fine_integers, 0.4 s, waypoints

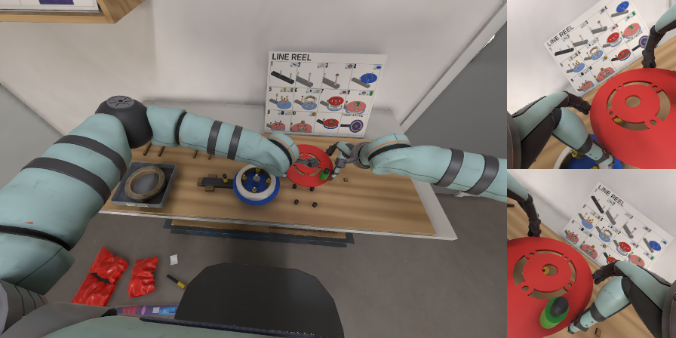R 486 -201 115, 0 21 -98, 100 0 0, 73, tips 10 -3 105, 16 84 105, 4 82 105. L 477 -55 115, 3 -21 -98, -99 -13 -1, 74, tips 9 3 105, 17 -83 105, 4 -83 106. Base. Camera 130 5 587, 56 6 -83, 8 -100 -1
48585,-20075,11537,-21145,-21115,-2222,7280,1002,-278,10503,1635,8358,10508,373,8167,10534,47669,-5523,11545,22502,-19806,2419,7374,912,341,10467,1656,-8285,10536,402,-8302,10564,0,0,0

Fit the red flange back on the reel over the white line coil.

46408,-11829,11550,-21369,-20806,-2302,6968,1332,-56,10571,1757,8103,10570,354,8166,10535,45883,2498,11590,22227,-20009,2361,7022,1308,121,10528,1770,-8085,10554,364,-8287,10586,-4,5,0
